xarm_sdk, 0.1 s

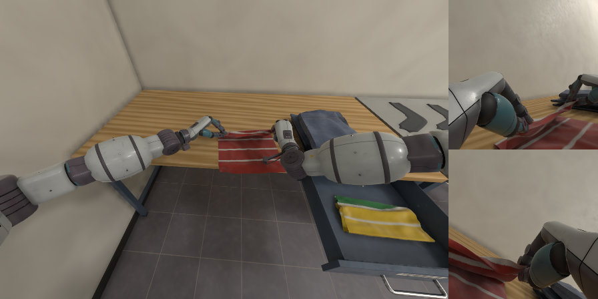R 841 -193 872, 79 0 -61, 61 0 79, 0, tips 18 53 153, 32 63 155, 7 62 153. L 801 67 872, 29 -75 -60, -73 23 -64, 0, tips 18 -52 154, 29 -63 155, 5 -64 155. Base. Head 5 45. Camera 235 7 1330, 70 6 -71, 9 -100 0
right.set_servo_cartesian([840.8, -192.9, 872.3, 127.7, 0.2, 90.1])
right.set_gripper_position(0)
right.move_thumb(18.4, 52.8, 152.8)
right.move_index(31.5, 62.7, 155.0)
right.move_middle(6.6, 62.0, 153.1)
left.set_servo_cartesian([801.3, 67.2, 872.4, -132.8, -28.6, -134.6])
left.set_gripper_position(0)
left.move_thumb(18.3, -51.9, 153.9)
left.move_index(29.2, -63.3, 155.0)
left.move_middle(5.1, -64.5, 155.5)
base.move(0.0, 0.0, 0.0)
head.move(5.0, 45.0)

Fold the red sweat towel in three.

right.set_servo_cartesian([840.8, -191.9, 873.3, 127.7, 0.2, 90.1])
right.move_thumb(24.9, 82.6, 140.3)
right.move_index(28.1, 41.0, 145.4)
right.move_middle(6.9, 55.1, 149.7)
left.set_servo_cartesian([800.9, 67.2, 872.3, -133.2, -28.3, -135.9])
left.move_thumb(24.8, -84.4, 140.3)
left.move_index(28.6, -42.7, 145.8)
left.move_middle(6.5, -53.9, 149.7)
